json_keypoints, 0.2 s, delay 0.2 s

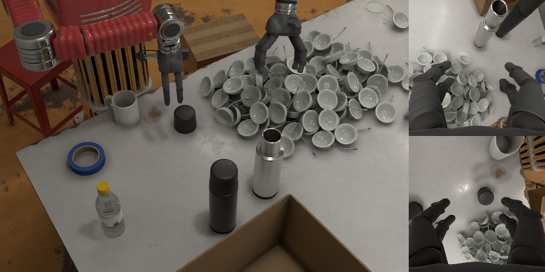R 470 10 226, 0 0 -100, -90 43 0, 95, tips 18 -57 148, 18 53 148, -18 53 148, -18 -53 148. L 633 266 303, 38 -32 -87, -34 -92 19, 99, tips 18 60 148, 18 -55 149, -18 -55 149, -18 56 149. Camera 1494 -514 1402, -54 33 -78, 54 84 -1
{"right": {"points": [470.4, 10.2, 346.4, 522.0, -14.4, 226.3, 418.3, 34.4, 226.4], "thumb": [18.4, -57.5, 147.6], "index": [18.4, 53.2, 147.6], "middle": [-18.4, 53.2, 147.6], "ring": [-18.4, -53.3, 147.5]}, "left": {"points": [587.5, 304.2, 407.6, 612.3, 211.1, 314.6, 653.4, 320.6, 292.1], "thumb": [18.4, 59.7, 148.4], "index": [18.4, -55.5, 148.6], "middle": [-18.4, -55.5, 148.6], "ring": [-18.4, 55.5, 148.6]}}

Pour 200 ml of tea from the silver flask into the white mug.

{"right": {"points": [452.8, 54.5, 282.2, 515.2, 53.6, 162.2, 390.3, 55.4, 162.2], "thumb": [18.4, -60.9, 146.5], "index": [18.4, 60.4, 146.8], "middle": [-18.4, 60.4, 146.8], "ring": [-18.4, -60.4, 146.8]}, "left": {"points": [596.1, 294.6, 311.1, 629.4, 180.2, 242.4, 700.5, 292.5, 221.4], "thumb": [18.4, 65.2, 146.9], "index": [18.4, -65.9, 147.0], "middle": [-18.4, -65.9, 147.0], "ring": [-18.4, 65.9, 147.0]}}
